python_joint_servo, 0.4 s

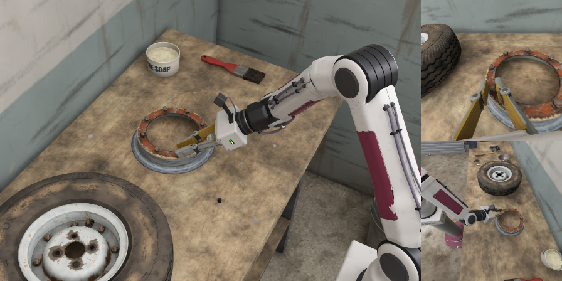R joints 28 33 114 99 43 40, 634 -111 69, 74 37 -56, 45 -89 0, 18. Camera 134 782 1167, 29 -63 -72, -88 -46 4
arm.servo_j([0.482, 0.576, 1.992, 1.724, 0.748, 0.701])
arm.gripper.move(0.018)

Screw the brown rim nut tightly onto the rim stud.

arm.servo_j([0.499, 0.570, 2.003, 1.713, 0.759, 0.696])
arm.gripper.move(0.017)
